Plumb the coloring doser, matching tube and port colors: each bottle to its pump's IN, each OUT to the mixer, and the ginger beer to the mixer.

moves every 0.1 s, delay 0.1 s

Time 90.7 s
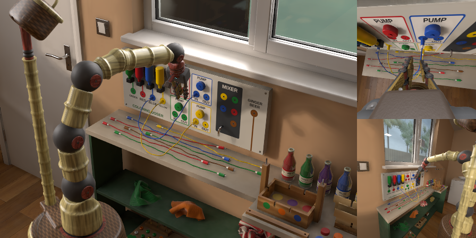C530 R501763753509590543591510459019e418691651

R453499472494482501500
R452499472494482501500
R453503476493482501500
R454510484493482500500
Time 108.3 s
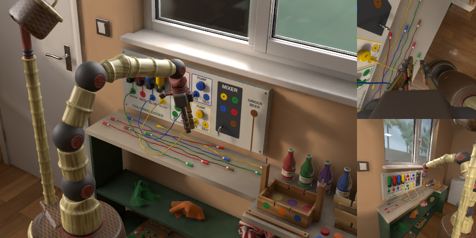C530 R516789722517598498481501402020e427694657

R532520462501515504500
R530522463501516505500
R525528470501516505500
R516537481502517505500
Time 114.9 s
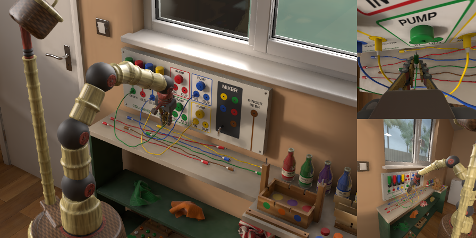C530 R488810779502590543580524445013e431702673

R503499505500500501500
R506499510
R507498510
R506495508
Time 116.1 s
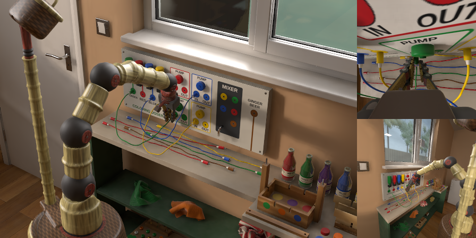C530 R492809785504589546580525445013e433703676

R502487499507502495500
R502490500506502496500
R502495501
R502499501
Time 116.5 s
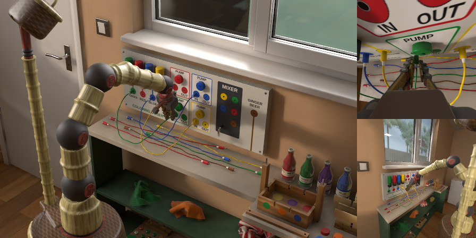C530 R493807784509585551580525445013e431702673

hold
hold
hold
hold
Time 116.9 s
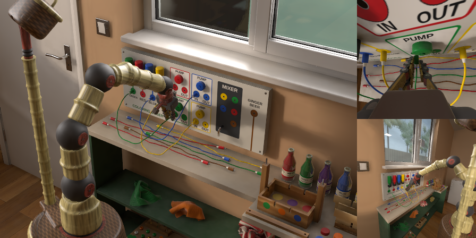C530 R493807784509585552580525445013e431702673

hold
R501498501501500499493
R501498501501500499493
R502497501501500500493
hold
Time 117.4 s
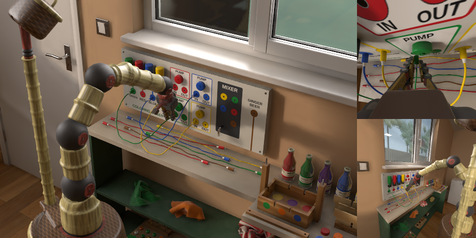C530 R493807784509585552580525445013e431702673

R502497500500501499500
hold
hold
hold
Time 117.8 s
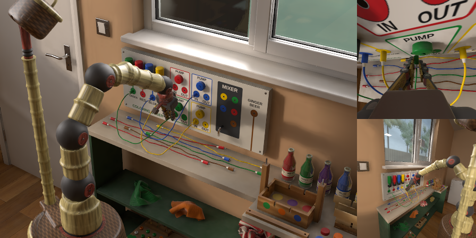C530 R493807784510585551580524445012e431702673

R502497501501500500500
R502497501498498503500
R503496501494496505500
R504497502495497503500
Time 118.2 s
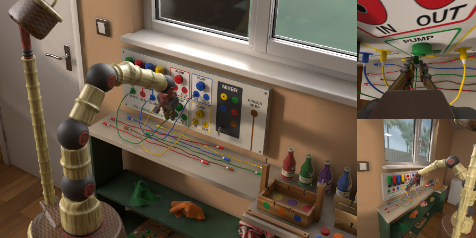C530 R493806784504588547580525446012e433703675

R504498504498499499500
R504498505500500497500
R506499508500501497500
R507499509500501497500
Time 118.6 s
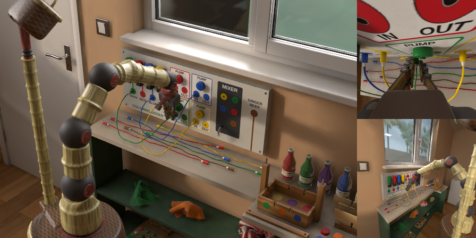C530 R493806785504590544581522446012e434704677

R508499511500500496500
R509499512501500495500
R510499514501501494500
R510498514501501493500
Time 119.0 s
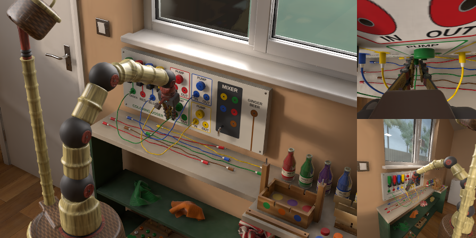C530 R494807786508591541582517446012e434704679

R509498512501501493500
R506497508
R504497504
R503497502
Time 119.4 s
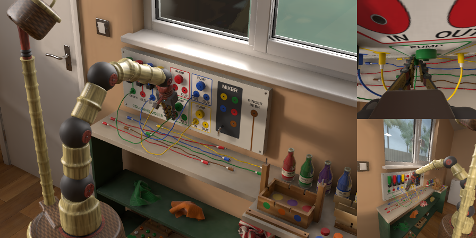C530 R494807786512591539583512445012e432703679

R502497501
hold
hold
R502497501502500499510
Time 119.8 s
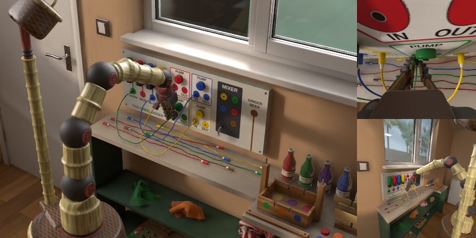C530 R494807786513591540583513445012e432703678

R502497501502500499508
hold
hold
hold
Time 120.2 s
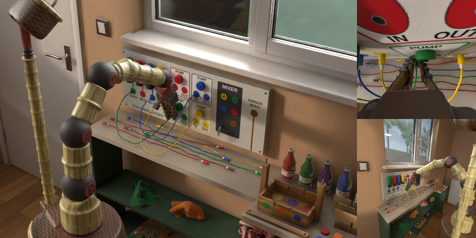C530 R494807786513590541583513446020e432703677

hold
R498498498503501499500
R497499496509502500500
R496500494514503500500
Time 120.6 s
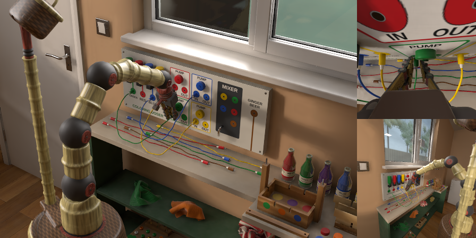C530 R494807786514587546582516445020e430702675

R497501493515504500500
R498500494511503500500
R499500496505502500500
hold
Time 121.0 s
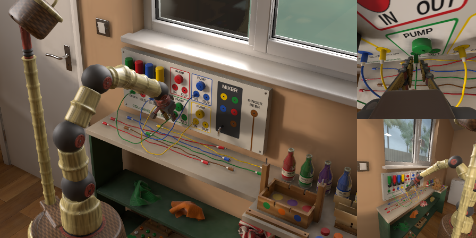C530 R493808784517579559580524445020e428702669

hold
R500498499
R500498498500500500480
hold
hold
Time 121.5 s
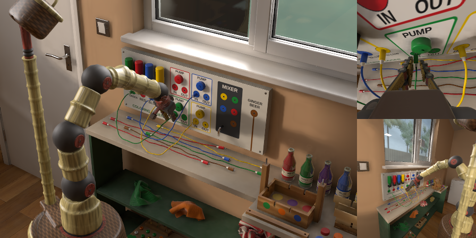C530 R493808784517579559580524444020e428702669

hold
hold
hold
hold
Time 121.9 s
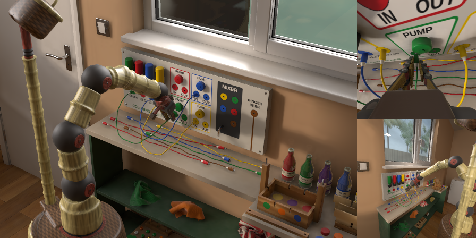C530 R493808784517579559580524445013e428702669

hold
hold
R500498498500500500500
hold
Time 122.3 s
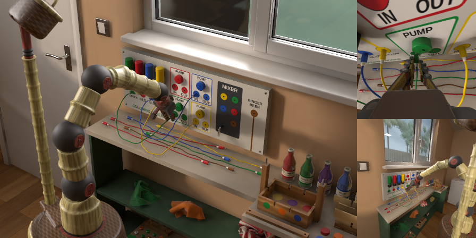C530 R492808784516579559580524445012e428703669

hold
R502496500495498504500
R503494502490495507500
R505495504491496505500
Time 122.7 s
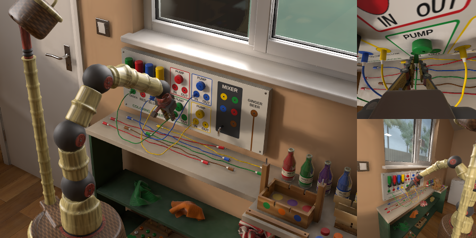C530 R493807784509585552581525446011e431702672

R506497508494498500500
R508498511495499497500
R510498514496500496500
R510498514499501494500
